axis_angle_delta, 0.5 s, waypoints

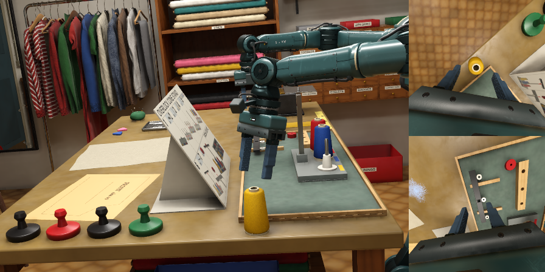R 570 -328 153, -1 -1 -100, -100 -1 1, 42. L 564 359 141, 21 16 -97, 59 -81 0, 72. Base. Camera 539 1387 476, 12 -96 -24, -99 -10 -10

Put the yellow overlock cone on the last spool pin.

right position: 0.0 0.0 0.0
left position: 1.0 0.8 -7.3; gripper: 7.3
base: 0.0 0.0 0.0
